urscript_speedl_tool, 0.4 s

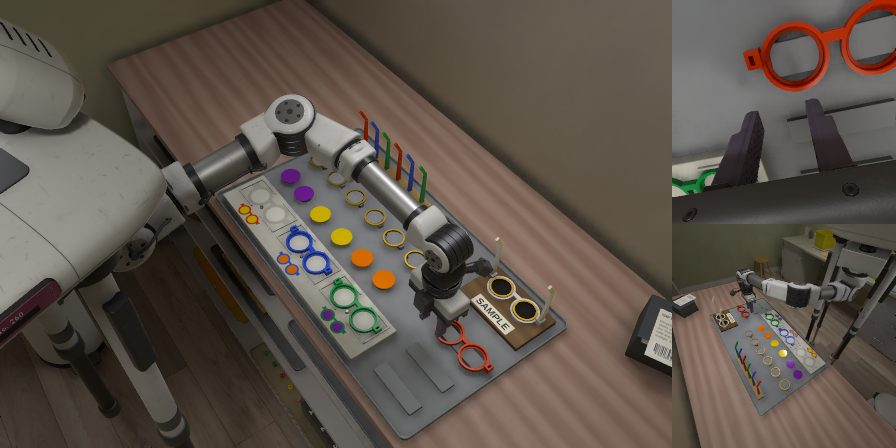R 172 1072 666, -1 100 0, 56 0 -83, 35. Base. Camera 1134, -1 76 65, 100 1 0

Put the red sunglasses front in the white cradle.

speedl(in_tool([0.069, 0.104, 0.026, 0.00, 0.00, 0.00]), a=5)
rq_move(173)
set_base([0.000, 0.000, 0.000])
